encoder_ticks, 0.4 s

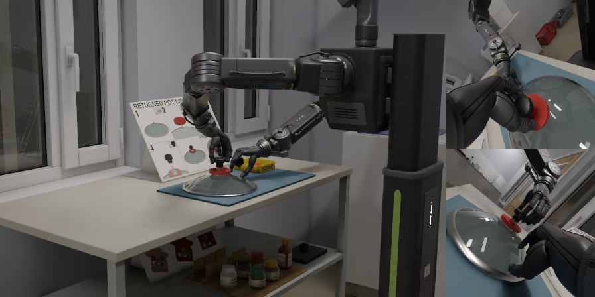R joints 69 33 -110 101 -44 -14 114, 477 48 43, 25 47 -85, 40 75 53, 20, tips 12 16 104, 13 62 105, 5 36 62, -8 34 55, -18 32 50. L joints 95 46 -118 95 130 -50 -74, 475 144 102, 0 2 -100, 19 98 2, 49, tips 13 -8 105, 18 -70 105, 3 -70 106, -11 -69 102, -23 -70 92. Torso joints 676. Base. Camera -732 1701 494, 60 -78 -18, -79 -61 0
2829,2427,798,3193,1548,1886,3343,20,12,16,104,13,62,105,5,36,62,-8,34,55,-18,32,50,3134,2566,711,3129,3523,1483,1209,49,13,-8,105,18,-70,105,3,-70,106,-11,-69,102,-23,-70,92,676,0,0,2048

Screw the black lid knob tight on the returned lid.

2824,2426,802,3190,1545,1887,3343,20,13,16,105,13,62,105,5,36,62,-8,34,55,-17,32,50,3348,2543,415,3313,3295,1886,1839,48,13,-9,105,18,-70,105,3,-70,106,-11,-69,102,-23,-72,92,675,0,0,2048
